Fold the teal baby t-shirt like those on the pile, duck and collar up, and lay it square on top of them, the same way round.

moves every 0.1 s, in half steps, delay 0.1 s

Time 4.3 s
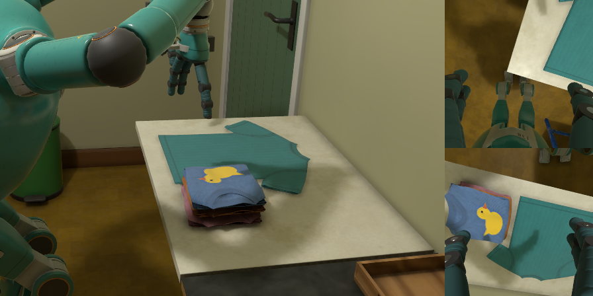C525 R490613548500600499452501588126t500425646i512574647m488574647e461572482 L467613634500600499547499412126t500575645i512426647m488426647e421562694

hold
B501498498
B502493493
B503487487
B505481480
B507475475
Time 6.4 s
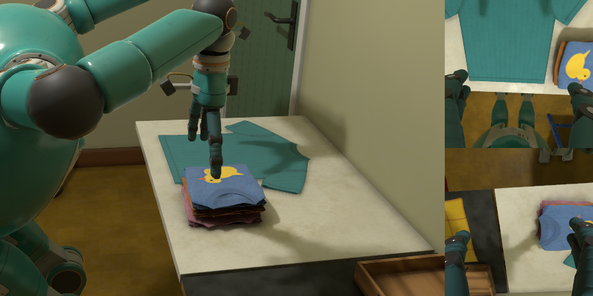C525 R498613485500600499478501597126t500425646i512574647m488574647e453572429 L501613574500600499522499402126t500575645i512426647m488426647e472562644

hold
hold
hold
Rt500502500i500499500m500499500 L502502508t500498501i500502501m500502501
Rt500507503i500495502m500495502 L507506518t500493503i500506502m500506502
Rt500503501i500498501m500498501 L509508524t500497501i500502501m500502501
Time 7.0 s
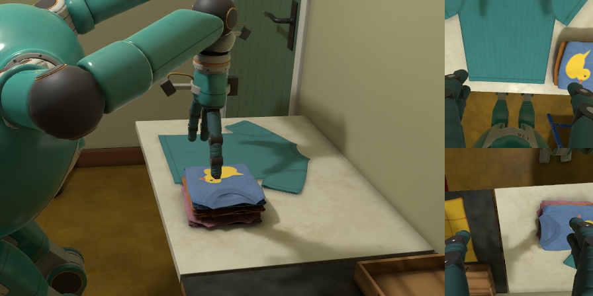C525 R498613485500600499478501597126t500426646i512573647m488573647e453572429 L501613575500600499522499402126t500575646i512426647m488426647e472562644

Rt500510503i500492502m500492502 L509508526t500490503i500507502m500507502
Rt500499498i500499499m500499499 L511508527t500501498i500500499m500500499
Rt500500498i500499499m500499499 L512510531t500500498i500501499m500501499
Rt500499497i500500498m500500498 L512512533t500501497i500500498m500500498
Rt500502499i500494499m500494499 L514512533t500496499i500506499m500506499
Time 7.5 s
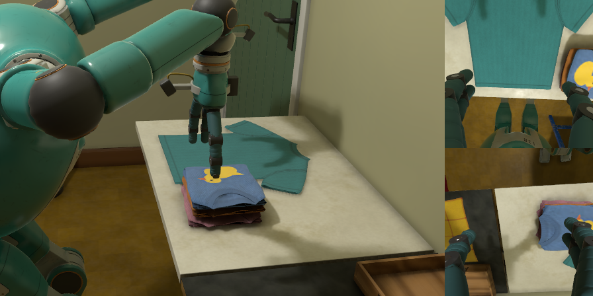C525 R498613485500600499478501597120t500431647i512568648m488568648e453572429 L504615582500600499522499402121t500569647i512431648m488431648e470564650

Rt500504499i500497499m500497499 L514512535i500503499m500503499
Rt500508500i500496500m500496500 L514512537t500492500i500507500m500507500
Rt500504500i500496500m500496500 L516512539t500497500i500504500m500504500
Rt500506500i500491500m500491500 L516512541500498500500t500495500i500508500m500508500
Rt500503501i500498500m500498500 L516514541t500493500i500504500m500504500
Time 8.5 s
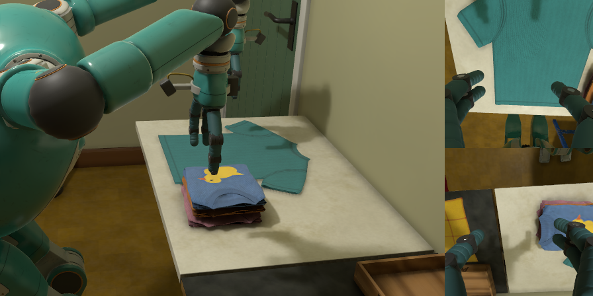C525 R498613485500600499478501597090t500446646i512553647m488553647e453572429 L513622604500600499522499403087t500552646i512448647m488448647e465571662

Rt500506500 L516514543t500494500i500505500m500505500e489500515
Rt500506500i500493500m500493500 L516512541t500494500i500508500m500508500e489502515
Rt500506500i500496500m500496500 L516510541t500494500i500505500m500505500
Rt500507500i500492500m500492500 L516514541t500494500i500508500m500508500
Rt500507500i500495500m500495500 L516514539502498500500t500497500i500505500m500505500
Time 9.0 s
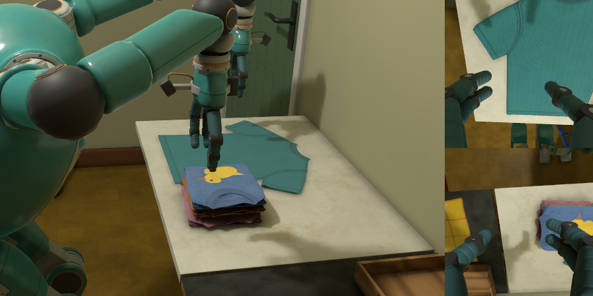C525 R498613485500600499478501597070t500456646i512543647m488543647e453572429 L517626615500600499522499403068t500543646i512457647m488457647e462573667

Rt500504500i500492500m500492500 L514514537t500496500i500505500m500505500
Rt500505500i500495500m500495500 L514512535t500495500i500505500m500505500
Rt500505500i500495500m500495500 L514510535500500500500i500505500m500505500
Rt500505500i500495500m500495500 L514510533t500495500i500505500m500505500
Rt500505500i500495500m500495500 L512510531t500495500i500505500m500505500
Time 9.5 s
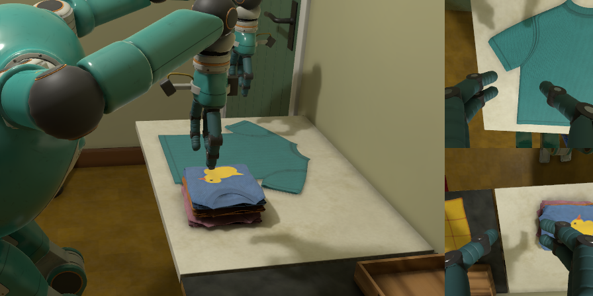C525 R498613485500600499478501597053t500464646i512535647m488535647e453572429 L522630626500600500523500403054t500536646i512465647m488465647e461575670

Rt500506500i500494500m500494500 L511510527t500494500i500505500m500505500
Rt500506500i500494500m500494500 L509508526t500494500i500505500m500505500
Rt500504499i500497499m500497499 L509508524t500495500i500505500m500505500
Rt500510497i500492498m500492498 L507506520t500495499i500504499m500504499
Rt500501500i500499500m500499500 L505504512t500488497i500509498m500509498
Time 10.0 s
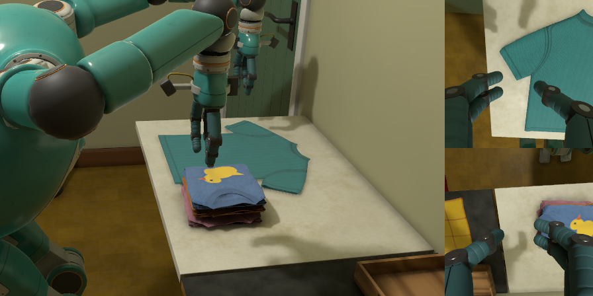C525 R498613485500600499478501597038t500472646i512527647m488527647e453572429 L525632633500600500523500403039t500528646i512472647m488472647e460577671

Rt500505499i500496499m500496499 Lt500499500i500502500m500502500
Rt500497501i500501501m500501501
Lt500505501
hold
hold
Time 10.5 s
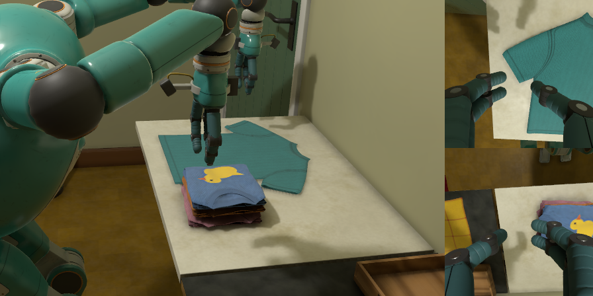C525 R498613485500600499478501597032t500475645i512525647m488525647e453572429 L525633635500600500523500403032t500525645i512476646m488476646e460578672

hold
R500500498502498498500
R502500496
R502500494502498498500
R502500494504498496500
R502500494504496496500
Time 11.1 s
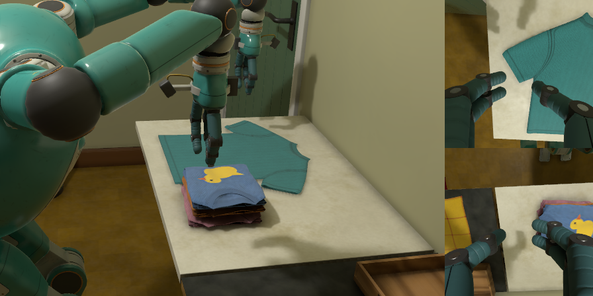C525 R499613484501600500476500597034t500474645i512525647m488525647e452573428 L525633635500600500523500403033t500526645i512475647m488475647e460578671

R504500494504494496500
R504500492506494496500e492518490
R504500492506494496500
R506502492506492494500
R506506492508492494500e485520489
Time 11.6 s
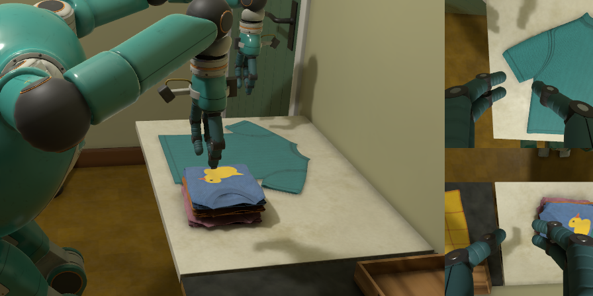C525 R500613483506600505471496596034t500474645i512525647m488525647e449576426 L525632635500600500523500403033t500526645i512475647m488475647e460577671

R506506494510492494500e487526489
R506506494510490494500
R506506494512490493500e487532489
R508508496512490493500e491540488
R510512498514488495500e498542492
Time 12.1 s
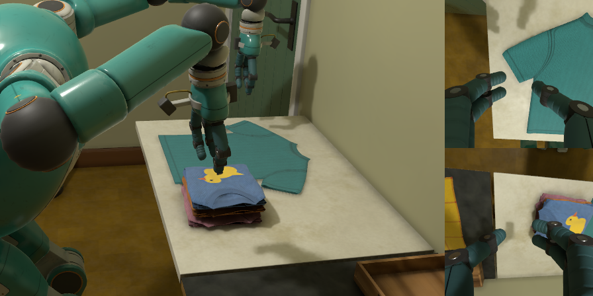C525 R501614481511598515463490592034t500474645i512525647m488525647e445583423 L525633635500600500523500403033t500526645i512475647m488475647e460578671

R512514499516486495500e496544492
R514516501516484495500e500548494
R514518505518482495500e506552498
R517518511520482495500e508554500 Le500498500
R519520517520480495500e516558505
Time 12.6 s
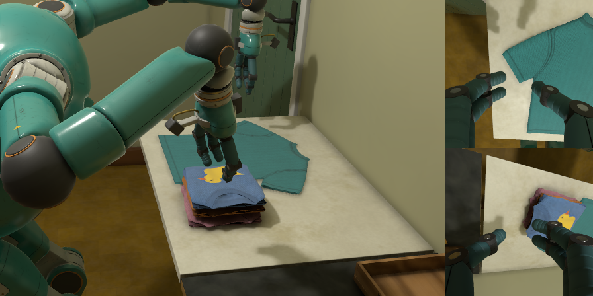C525 R505618482512594531449479584034t500474645i512525647m488525647e445595421 L525632635500600500523500403033t500526645i512475647m488475647e460577671

R521522523520478493500e520558509
R522524533522476493500e527560515
R520522543522472493500e531560519
R520520551522470493500e541556526
R521518561522468491500e546554532 L500500500
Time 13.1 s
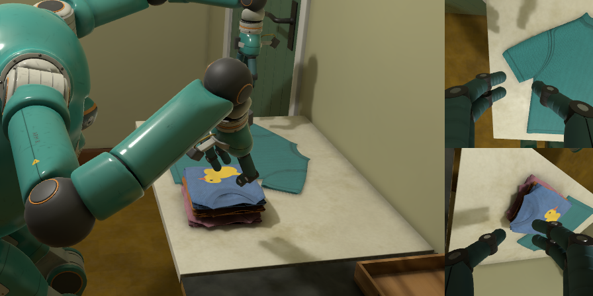C525 R510624490508585552431467564034t500474645i512525647m488525647e452611424 L525632635500600500523500403033t500526645i512475647m488475647e460577671

R521514569521466489500e552552538
R520510579521464489500e556546543
R516506587519460487500e562540551
R511500596519458485500e565534557
R505496602519458485500
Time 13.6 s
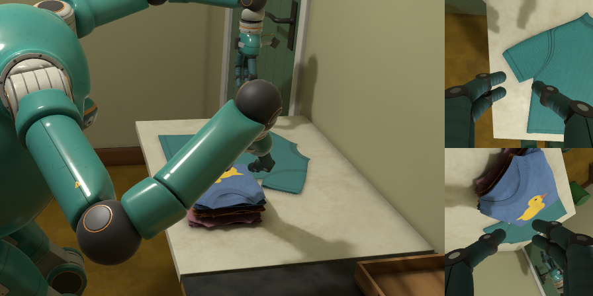C525 R516627511494573568411466530034t500474645i512525647m488525647e467624435 L525632635500600500523500403033t500526645i512475647m488475647e460577671

R501490606517456483500
R493486608515456481500
R487484609513456481500e566498575
R479480611511454479500e564486577
R471478609511452477500e562478579
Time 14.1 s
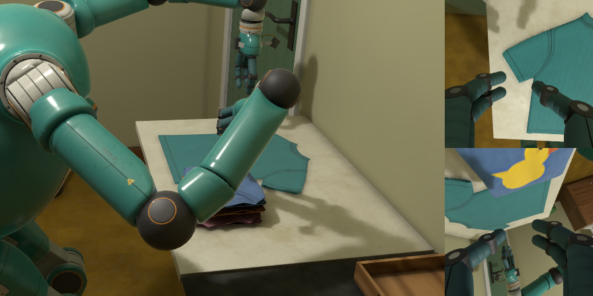C525 R515624540475565571403480485034t500474645i512525647m488525647e486628454 L525632635500600500523500403033t500526645i512475647m488475647e460577671

R465478606509452478500e556472581
R459476602507454476500e552466584
R455476596505456474500e546458584
R450482590503456474500e540452582
R448482583501456474500e534444580
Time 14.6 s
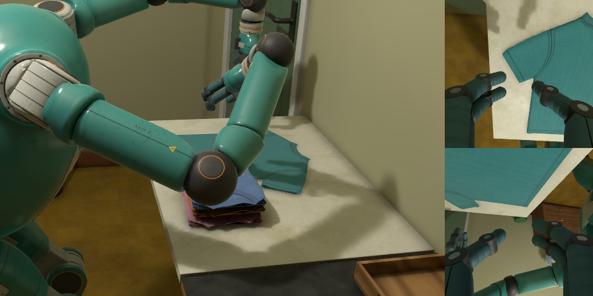C525 R504618569459569560419503442034t500474645i512525647m488525647e502619477 L525633635500600500523500403033t500526645i512475647m488475647e460578671

R445486575499456474500e526442579
R447490569499458474500e520438575
R449494561497460472500e513436571
R450498552495464472500e507436568
R454498546495466472500e501434566
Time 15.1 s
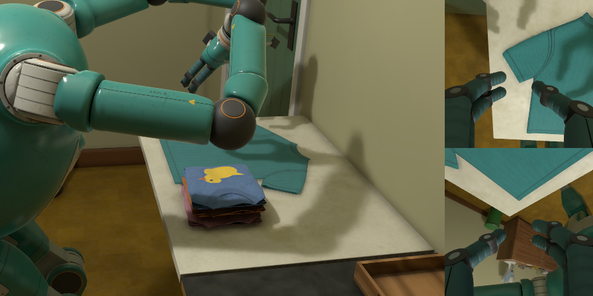C525 R490615589457581541452518414034t500474645i512525647m488525647e509603499 L525633635500600500523500403033t500526645i512475647m488475647e460577671

R458502540493466474500e497436558
R464504534493468474500e493440554
R469506529493472474500e488444551
R473506525491474476500e484442549
R477508521491476476500e482444545
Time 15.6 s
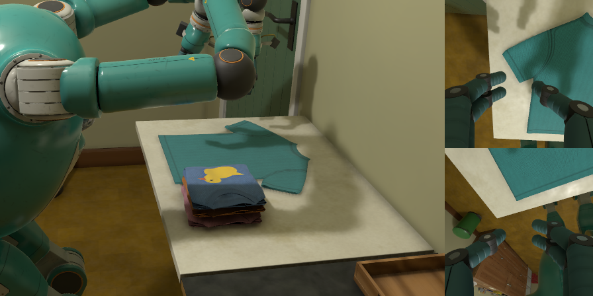C525 R480616599469592522486519403034t500474645i512525647m488525647e508586515 L525632635500600500523500403033t500526645i512475647m488475647e460577671

R483508517491478478500e480448539 Le500500500
R487506513491480480500e480454535
R490506510493482480500e479456531
R492506508493484482500e479458527
R494504506493486484500e481468525
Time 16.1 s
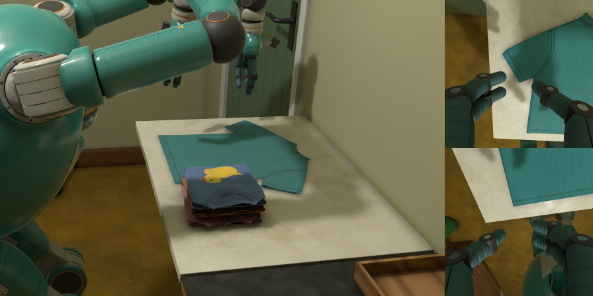C525 R475619603485599509510510401034t500474645i512525647m488525647e503572526 L525632635500600500523500403033t500526645i512475647m488475647e459577671

R496504506493488486500e483474519
R500502506495490488500
R500502504496492490500e487480513
R500502502496494492500
R500502502498496494500
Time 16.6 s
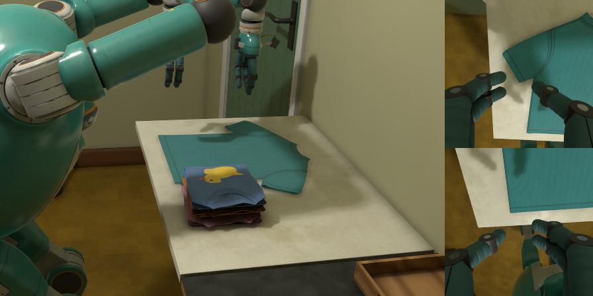C525 R475620605497600502521502402034t500474645i512525647m488525647e498564532 L525632635500600500523500403033t500526645i512475647m488475647e460577671

R500500500498498496500
R500500500
hold
hold
R500502500 L500502500
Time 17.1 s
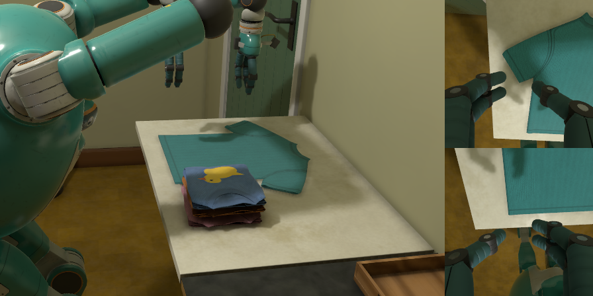C525 R475620605500600500523500403034t500474645i512525647m488525647e497563533 L525632635500600500523500403033t500526645i512475647m488475647e460577671

R500510500 L500508500500494500500
R500522500 L502514500500490500500
R500532500e502506502 L502520500500486500500
R500536502e504510500 L502522500500484500500
R500540502 L502526498500482500500
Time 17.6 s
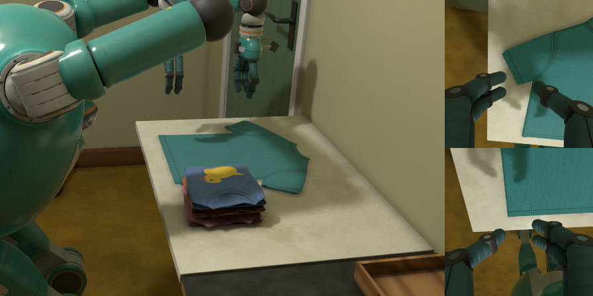C525 R475625605500600500523500403034t500474645i512525647m488525647e498565533 L526636635500600500532500405033t500526645i512475647m488475647e460578672

R500544500 L502530498500480500500
R500546500 L502530498500480500500
R500548502 L502528500500478500500
R500548502 L502530500500478500500
R500548500 L504530500500478500500
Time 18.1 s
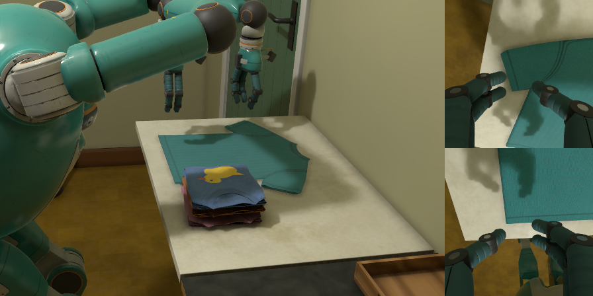C525 R475638605500600500523500403034t500474645i512525647m488525647e499571535 L526644635500600500549500413033t500526645i512475647m488475647e461581671

R500546500 L502530500500480500500
R498544502 L502528500500480500500
R500542502 L502526500500480500500
R500538500 L502524500500482500500
R500532500500500498500 L502520498500486500500
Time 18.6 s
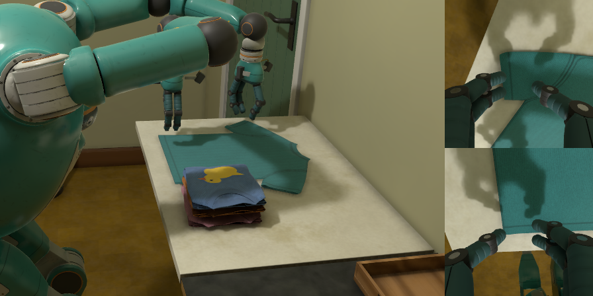C525 R475650605500600500523500403034t500474645i512525647m488525647e500578536 L527652635500600500565500424033t500526645i512475647m488475647e462585671

R500526500 L502516498500490500500
R500514500 L500510500500494500500
R500506500
hold
R500500500
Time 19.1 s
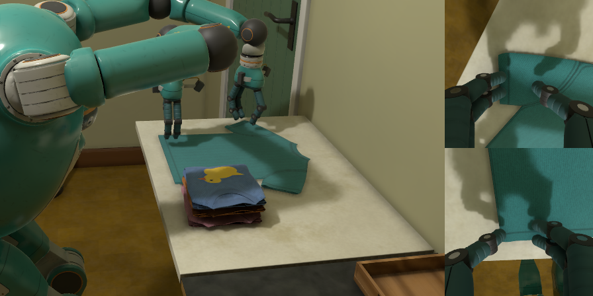C525 R475655605500600500523500403034t500474645i512525647m488525647e501581537 L527655634500600500570500429033t500526645i512475647m488475647e462587671

L500500500
R500502500 L500504500
R500506500 L500506500
R502510500498500500500 L500510500
R502510500496500500500 L500510500
R500510500 L500510500
